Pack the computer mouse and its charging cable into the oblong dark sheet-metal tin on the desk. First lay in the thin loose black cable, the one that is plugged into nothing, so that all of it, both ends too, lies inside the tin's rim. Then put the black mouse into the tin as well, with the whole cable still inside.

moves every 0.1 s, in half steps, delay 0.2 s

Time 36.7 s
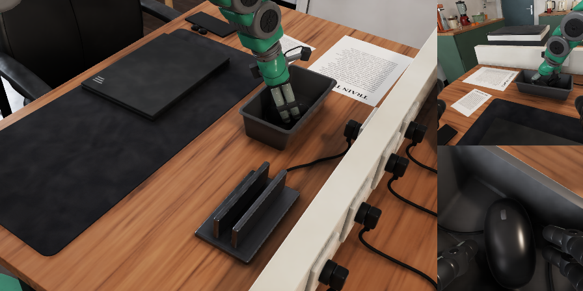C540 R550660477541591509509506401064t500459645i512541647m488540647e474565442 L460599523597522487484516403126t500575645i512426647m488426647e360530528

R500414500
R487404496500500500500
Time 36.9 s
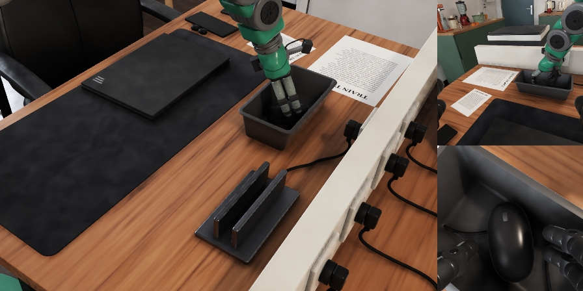C540 R550654477541591509509506401064t500459645i512541647m488540647e473561442 L460599523597522487483516403126t500575645i512426647m488426647e360530528

R468408484501500499500
R449428474503498497500
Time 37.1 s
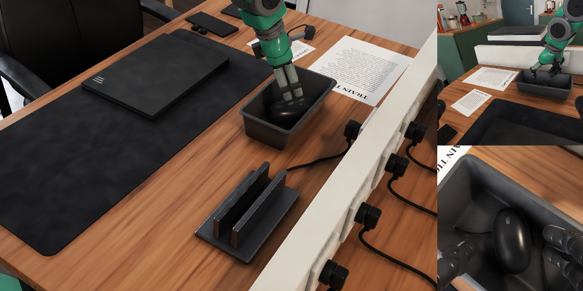C540 R550644477542590510509506401064t500459645i512541647m488540647e470553441 L460599523597522487483516403126t500575645i512426647m488426647e360530528

R435448465504498496500
R426466461504498496500
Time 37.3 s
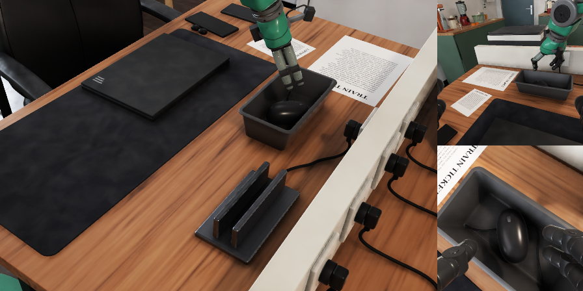C540 R546635475543590511510508401064t500459645i512541647m488540647e463544440 L460599523597522487483516403126t500575645i512426647m488426647e360530528

R416472456504498496500
R412474452504498496500
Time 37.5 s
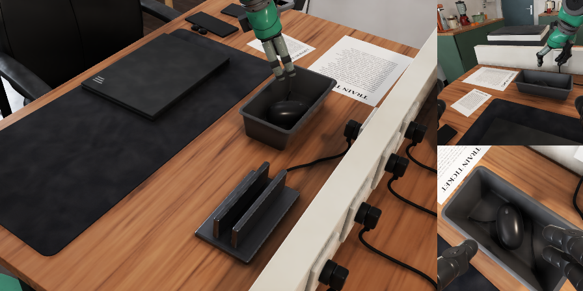C540 R539630471545588514511510401064t500459645i512541647m488540647e455536438 L460599523597522487483516403126t500575645i512426647m488426647e360530528

R409474452504498496500
R412478455504500496500
